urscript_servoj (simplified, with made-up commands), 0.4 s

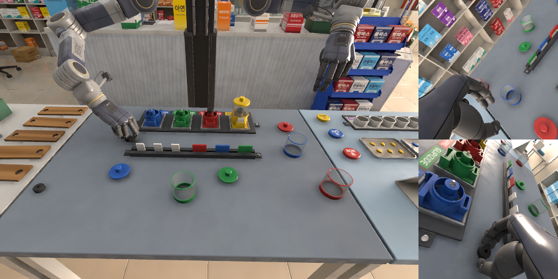R joints 67 70 -103 85 105 -56 -67, 455 -240 16, 0 -1 -100, 27 96 0, 25, tips 15 27 124, 24 67 125, 6 67 125, -10 40 66, -21 39 60. L joints 95 87 -82 106 96 -62 -10, 425 373 203, 0 0 -100, -93 36 0, 29, tips 15 -25 125, 23 -69 126, 6 -69 125, -10 -40 66, -21 -39 60. Torso joints 566. Base. Camera 982 36 445, -77 1 -64, 0 100 2
right: servoj([1.1741, 1.2289, -1.7954, 1.4798, 1.8385, -0.9849, -1.1617])
right: rq_move(190)
right: set_thumb([0.015, 0.027, 0.124])
right: set_index([0.024, 0.067, 0.125])
right: set_middle([0.006, 0.067, 0.125])
right: set_ring([-0.010, 0.040, 0.066])
right: set_little([-0.021, 0.039, 0.060])
left: servoj([1.6517, 1.5185, -1.4363, 1.8587, 1.6723, -1.0777, -0.1821])
left: rq_move(177)
left: set_thumb([0.015, -0.025, 0.125])
left: set_index([0.023, -0.069, 0.126])
left: set_middle([0.006, -0.069, 0.125])
left: set_ring([-0.010, -0.040, 0.066])
left: set_little([-0.021, -0.039, 0.060])
set_torso([0.566])
set_base([0.000, 0.000, 0.0000])

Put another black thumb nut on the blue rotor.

right: rq_move(243)
right: set_thumb([0.015, 0.031, 0.124])
right: set_index([0.024, 0.062, 0.125])
right: set_middle([0.006, 0.063, 0.124])
right: set_little([-0.021, 0.039, 0.059])
left: set_thumb([0.016, -0.025, 0.125])
left: set_middle([0.006, -0.068, 0.125])
left: set_little([-0.021, -0.039, 0.059])
set_base([0.000, 0.000, -0.0002])
